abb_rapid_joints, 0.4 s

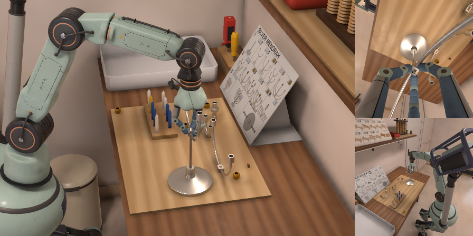R joints 26 9 85 5 76 -20, 430 -191 212, 0 0 -100, 99 -11 0, 18, tips 0 -13 146, 16 10 146, -16 10 146. Torso joints 143. Base. Camera 26 -1601 1201, 21 81 -54, 97 -25 0
MoveAbsJ [25.6,8.6,84.8,5.0,76.0,-20.2], vmax, fine, tool0;
g_MoveTo 17.5;
Set_thumb [0.0,-13.1,146.0];
Set_index [15.8,9.6,145.6];
Set_middle [-16.0,9.7,145.7];
Set_torso [142.7];
Set_base [0.0,0.0,0.0];

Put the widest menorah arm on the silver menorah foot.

MoveAbsJ [25.5,8.5,85.6,4.9,75.2,-15.7], vmax, fine, tool0;
g_MoveTo 2.7;
Set_thumb [0.0,6.5,134.2];
Set_index [-9.7,-4.7,128.2];
Set_middle [9.6,-3.9,128.7];
